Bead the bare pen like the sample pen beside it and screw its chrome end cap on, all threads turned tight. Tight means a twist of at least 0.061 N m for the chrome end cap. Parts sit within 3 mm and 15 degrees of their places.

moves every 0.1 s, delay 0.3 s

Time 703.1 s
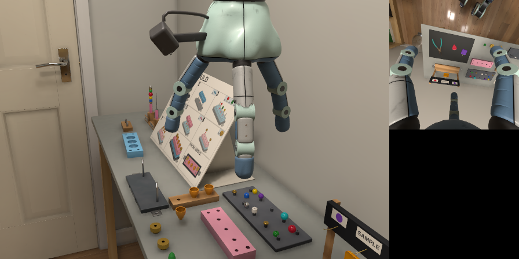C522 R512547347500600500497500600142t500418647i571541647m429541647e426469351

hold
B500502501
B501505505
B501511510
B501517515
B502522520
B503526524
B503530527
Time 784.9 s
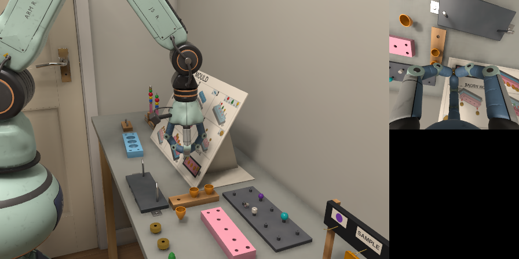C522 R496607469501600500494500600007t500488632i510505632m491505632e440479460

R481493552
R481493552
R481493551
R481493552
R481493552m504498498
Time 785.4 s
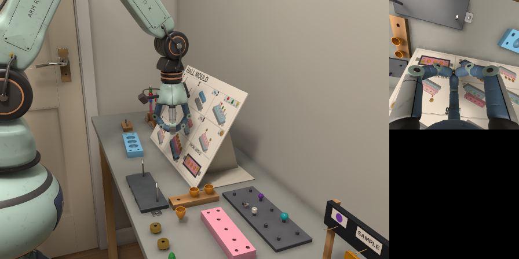C522 R486603497501600499494501600007t500488632i510505632m491505632e434477468

R481493552
R481494552
R481493551
R481493552
R481493552t500502498i496498497m503498497
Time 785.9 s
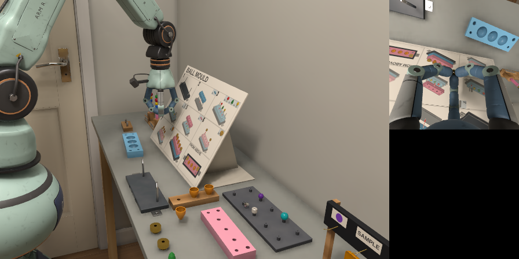C522 R477599525501600499494501600007t500488632i510506632m491505632e431479478

R482494551i497498497
R484494552
R489495553i496498497m504498497
R495496552t500504498i494497496m506497496
R501498548t500505497i493496495m507496495
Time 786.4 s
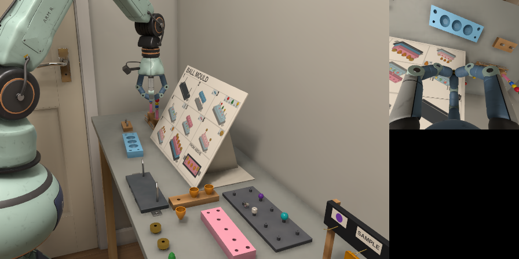C522 R468595551500600500494501600007t500488632i509506632m491505632e430485492

R505500542
R507501534
R507501526
R507501519m506496495
R505501512
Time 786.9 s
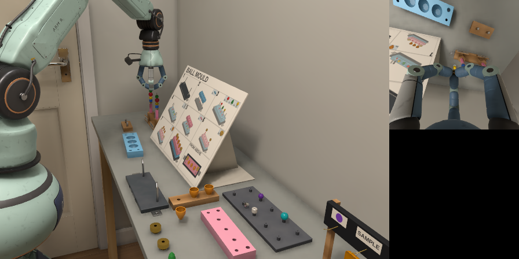C522 R466593580500600500494500600007t500488632i509505632m491505632e431498508

hold
R501500501
hold
R500500500
R500501500
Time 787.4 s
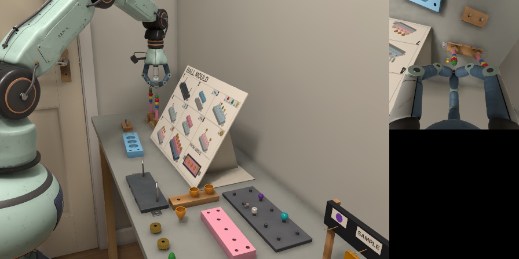C522 R469594589500600500494500600007t500488632i509505632m491505632e433506515

R500506501
R500510502
R500511501
R500508500
R501506500
R500504500
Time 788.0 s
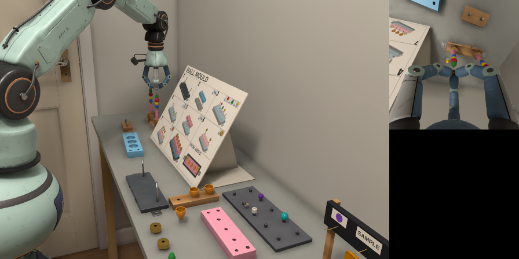C522 R469596590500600500494500600007t500488632i509505632m491505632e433507515

R500503500t500504498i494496496
R500503500
R500504500
R500504500
R500503500
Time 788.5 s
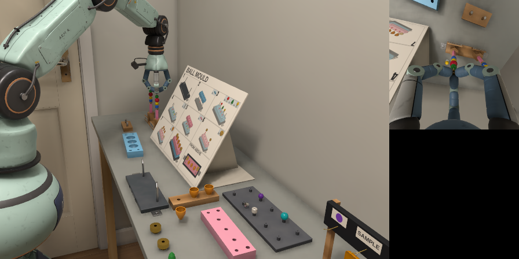C522 R469599590500600500494500600007t500488632i509505632m491505632e434508516

R500502500t500503498i496498497m504498497
R500502500t500501499i499499499m501499499
R500502500t500499500i501501500m499501500
Rt500496500i503502500m497502500
Rt500494500i506503500m494504500
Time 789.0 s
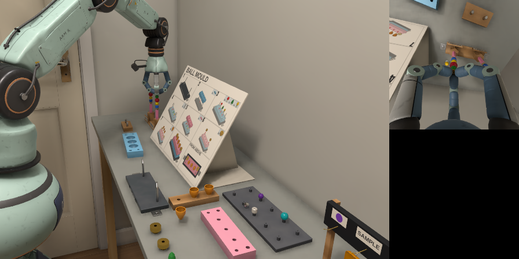C522 R469601590500600500494500600007t500487632i509505632m491505632e434509516

Ri506503500
Ri504502501
R499497500i502502501m497502501
R498484496i501501501
R494475488
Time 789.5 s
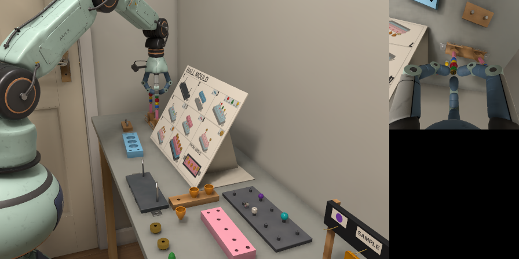C522 R469601590500600500494500600017t500482632i514508632m486508632e434509516

R487481472
R484493457
R491500449500501500500
R500503447500502501500
R509505446500502501500
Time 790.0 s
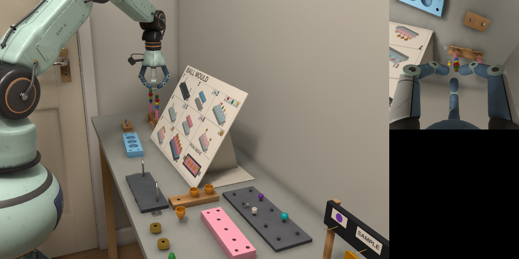C522 R466594584500600501494499600022t500481632i516509633m483510633e432500510

R514506448501501501500
R517506449501501501500
R518506450500502501500
R519506450500502501500
R519506450500502500500
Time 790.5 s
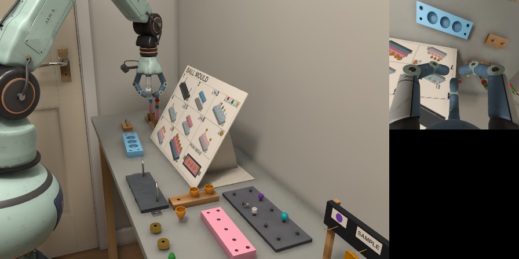C522 R466596555500600502496498600022t500481632i516509633m483510633e430485492

R519506450500502500500
R518506450
R518506451501501501500
R519506450501502500500
R519506449500502500500
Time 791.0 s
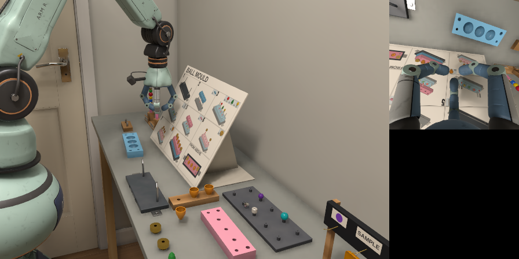C522 R476599528499600504499496600022t500481632i516509633m483510633e432479478

R519506450500502500500
R519507450500502501500
R519507449
R518506450500501500500
R518506451501502500500
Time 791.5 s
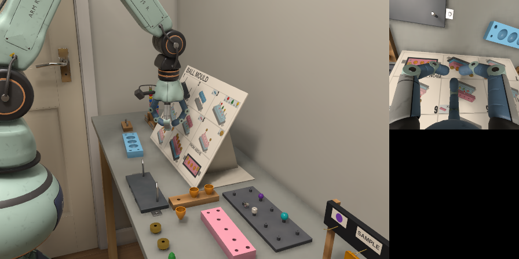C522 R485603500498600506503494600022t500481632i516509633m483510633e434477468

R519506450501502500500
R520507450500502500500
R520507450500502500500
R523508452
R529510458500501501500
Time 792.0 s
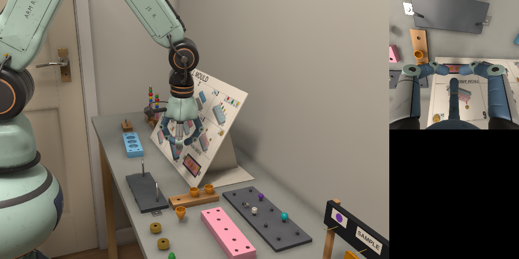C522 R494606472497600509506491599022t500481632i516509633m483510633e439479459

R537512464500502501500
R544514474500502500500
R547515484500502500500
R547515491
R543515495500501499500
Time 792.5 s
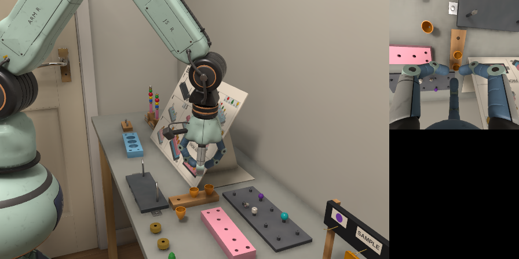C522 R508611448495599510509490599022t500481632i516509633m483510633e452486450

R534516497
R525518498
R514518500
R506516500
R502509500
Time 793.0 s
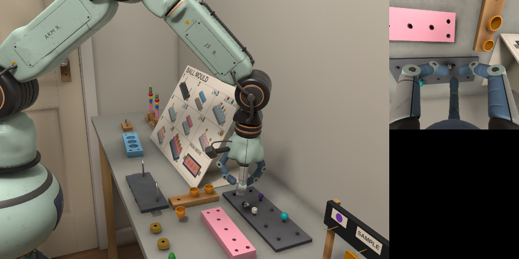C522 R531619442495599511511490599022t500481632i516509633m483510633e468502446

hold
hold
R499501501
R499507502
R500513502
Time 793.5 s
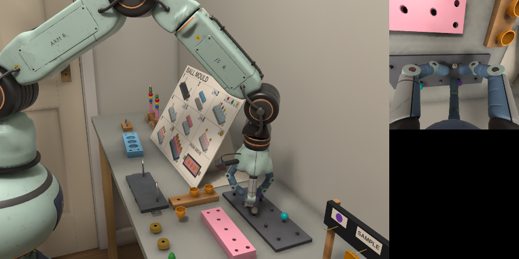C522 R535625441496599511511490599022t500481632i516509633m483510633e472508445

R500514502
R500512502
R499509501
R499506501t500505500i496497500m504497500
hold
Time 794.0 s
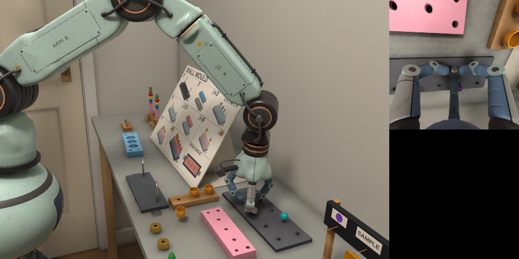C522 R535630442496599511511490599022t500481632i516509633m483510633e474510445

R500503500m505497500
Rt500504500i496498501m505498500
Rt500504500m505498499
Ri497498502m505497500
Rt500500499i500499500m503498498
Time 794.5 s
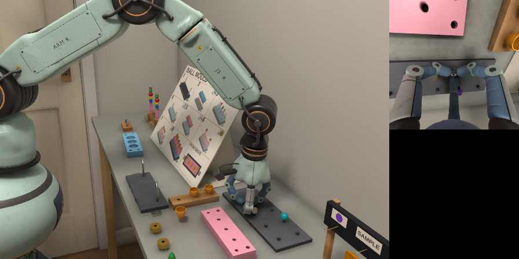C522 R535632442496599511511490599012t500486632i512507631m487507633e474511446

Rt500501498i497498498m505497496
hold
R500500500m504498497
R498489500
R494477500
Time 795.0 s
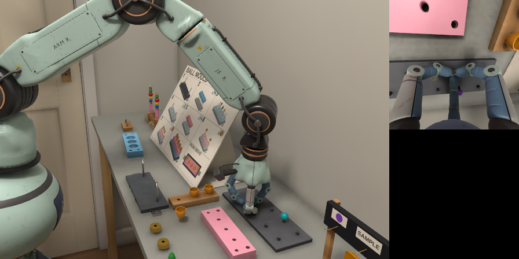C522 R535632442496599511511490599008t500487632i511506631m490505633e474512446

R480469500t500503498
R465468501i496498497
R456471503m504498497
R452475505501500501500t500504497i495497496
R453478512i494496496m505497496
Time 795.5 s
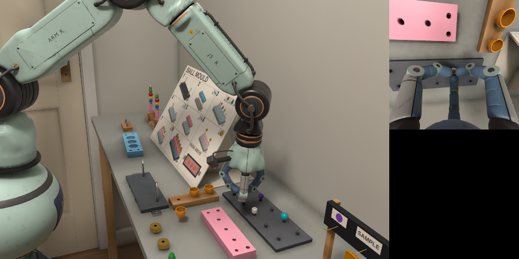C522 R529622443497599511511490599008t500487632i510506631m491505632e469504446

R456480522t500505497i493496495m506497495
R461483534m507496495
R469487542i493495494
R475490547
R480493549500500501500
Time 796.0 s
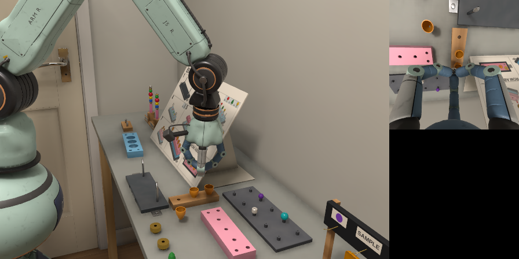C522 R505610451497599511511489599007t500487632i510506631m491505632e451485450

R481493552
R482493552
R481494551
R482493550
R482493551
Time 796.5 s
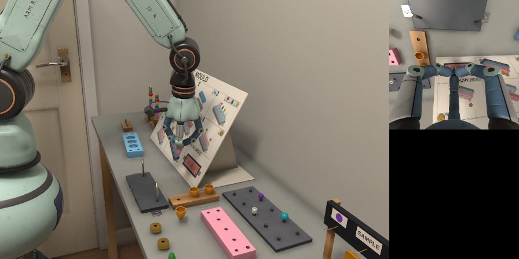C522 R493605477496599511511490599007t500487632i511506631m491505632e439479459

R481493552m506496496
R481494551
R481493551
R481493551
R481493552
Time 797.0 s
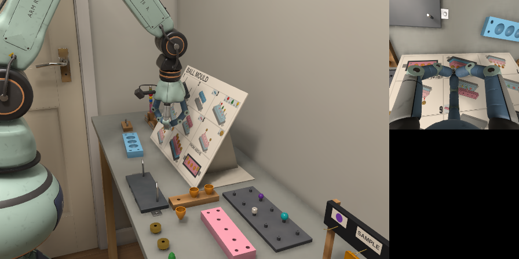C522 R483601505496599511511490599007t500487632i511506631m491505632e434477468

R482494551
R482494550
R481493551
R481493551
R483494551
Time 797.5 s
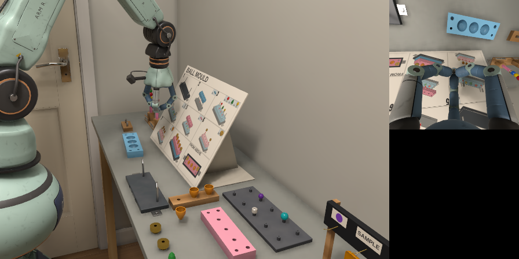C522 R474598533496599511511490599007t500487632i510506631m491505632e431479477

R484495551
R489495553
R495497552
R501499548t500506496i492494493m505497496
R505500541
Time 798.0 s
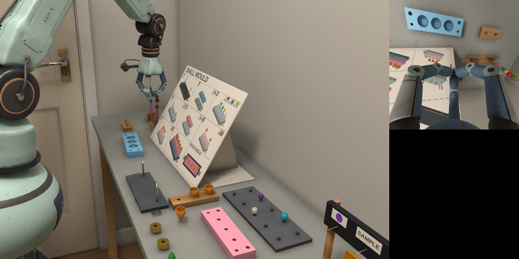C522 R465594562496599511511490599007t500487632i510506631m491505632e431484490

R507500534
R508501527
R507501519
R505501512
R502500506
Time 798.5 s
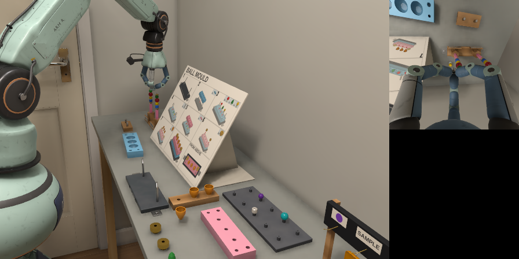C522 R467594583496599511511490599007t500487632i510506631m491505632e433497506

hold
hold
hold
R500501500
R500503501
R500504501m504497497
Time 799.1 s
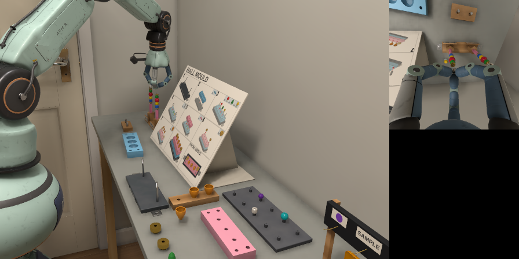C522 R469594589496599512511489599007t500487632i510506631m491505632e434501510

R500505502
R499506502
R499506501
R500505500
R501504500
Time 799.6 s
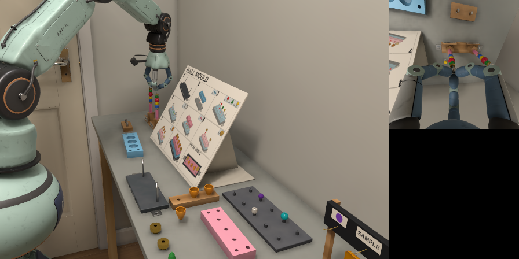C522 R469596590496599512511489599007t500487632i510506631m491505632e435502511

R500504500
R500503500
R500503500t500504499i497500501m508496495
R500500500t500501501i500501503m504499498
hold
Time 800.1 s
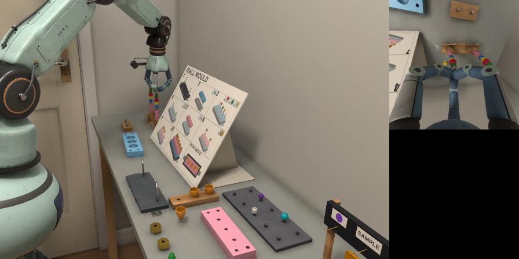C522 R469598590496599512511489599001t500490630i506502627m492504631e435503511

Rt500501500i499500501
Rt500502499m503498498
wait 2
Rm503499499
Rt500498500i502502502m500501500
Rt500493501i507505503m494504501
Rt500490502i511507503m490506501
Rt500492501i511507503
Ri510506504m494504501
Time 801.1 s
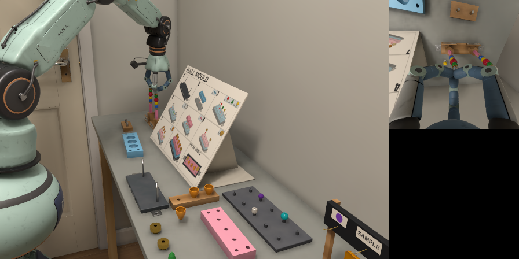C522 R469598590496599512511489599001t500490631i507503629m493504631e435503511

Rt500498500
Ri501501501
R500500500498500499500
R500500501493500497500
R499500501489500496500
